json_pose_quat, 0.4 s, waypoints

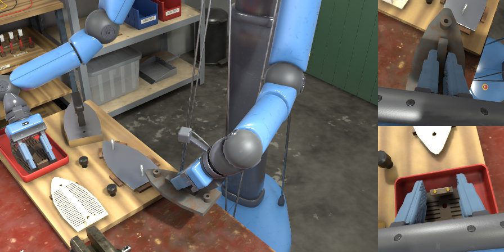R 577 -287 825, 21 67 -71, 96 -29 1, 46. L 514 133 915, -3 -68 -73, -100 3 1, 14. Base. Camera 1129 570 1623, -67 -45 -59, -55 84 -1
{"right": {"position": [0.577, -0.287, 0.825], "rotation": [0.225, -0.741, -0.553, -0.307], "gripper": 0.046}, "left": {"position": [0.514, 0.133, 0.915], "rotation": [0.266, 0.648, -0.667, 0.254], "gripper": 0.014}, "base": [0.000, 0.000, 0.000]}

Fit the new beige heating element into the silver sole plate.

{"right": {"position": [0.580, -0.275, 0.872], "rotation": [0.228, -0.741, -0.552, -0.306], "gripper": 0.049}, "left": {"position": [0.513, 0.134, 0.918], "rotation": [0.266, 0.649, -0.667, 0.252], "gripper": 0.000}}
